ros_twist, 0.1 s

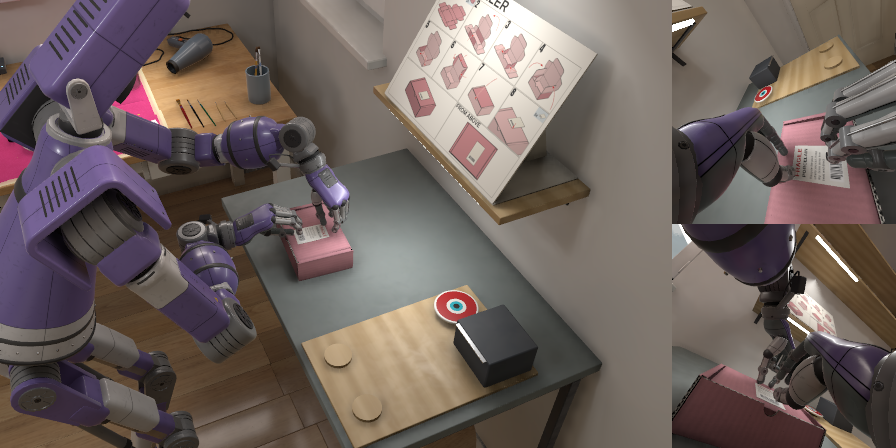R 451 17 887, 81 -11 -57, 54 -19 82, 12, tips 15 33 124, 21 60 125, 4 61 125, -12 61 121. L 537 5 873, 0 0 -100, -38 93 0, 9, tips 14 -30 124, 15 -64 126, 6 -44 75, -10 -40 66. Base. Camera 45 -1029 1891, 33 67 -66, 90 -44 0

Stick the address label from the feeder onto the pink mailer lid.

right_twist: {linear: {x: -0.001, y: -0.044, z: 0.051}, angular: {x: -0.02, y: 0.06, z: 0.09}}
right_gripper: {position: 0.017}
right_thumb: {thumb_x: 0.000, thumb_y: -0.029, thumb_z: 0.000}
right_index: {index_x: 0.000, index_y: 0.030, index_z: 0.000}
right_middle: {middle_x: 0.000, middle_y: 0.029, middle_z: 0.000}
right_ring: {ring_x: 0.000, ring_y: 0.029, ring_z: 0.000}
left_twist: {linear: {x: -0.001, y: 0.000, z: 0.014}, angular: {x: 0.00, y: 0.00, z: 0.00}}
left_gripper: {position: 0.011}
left_thumb: {thumb_x: 0.008, thumb_y: 0.012, thumb_z: 0.000}
left_index: {index_x: 0.000, index_y: 0.000, index_z: 0.000}
left_middle: {middle_x: 0.000, middle_y: 0.000, middle_z: 0.000}
left_ring: {ring_x: 0.000, ring_y: 0.000, ring_z: 0.000}
cmd_vel: {linear: {x: 0.000, y: 0.000}, angular: {z: 0.00}}
